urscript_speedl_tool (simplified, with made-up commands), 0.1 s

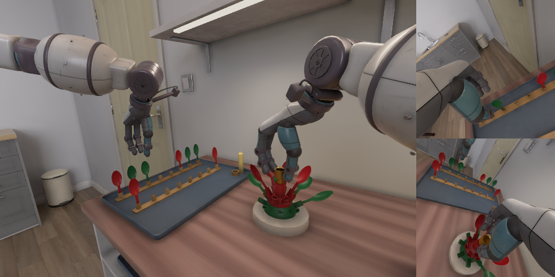R 155 192 454, 0 100 1, -42 -1 91, 39, tips 21 28 154, 34 87 155, 9 88 154. L -239 178 664, 0 100 -1, 76 0 -65, 38, tips 21 -29 153, 34 -87 155, 9 -87 155. Base. Camera 323, -2 23 97, 100 7 0

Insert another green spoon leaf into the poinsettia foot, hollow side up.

right: speedl(in_tool([0.000, 0.000, 0.000, 0.00, 0.00, 0.00]), a=5)
right: rq_move(173)
right: set_thumb([0.000, 0.000, 0.000])
right: set_index([0.000, 0.000, 0.000])
right: set_middle([0.000, 0.000, 0.000])
left: speedl(in_tool([-0.004, -0.008, 0.043, 0.06, 0.00, 0.00]), a=5)
left: rq_move(174)
left: set_thumb([0.000, 0.000, 0.000])
left: set_index([0.000, 0.000, 0.000])
left: set_middle([0.000, 0.000, 0.000])
set_base([0.000, 0.000, 0.00])
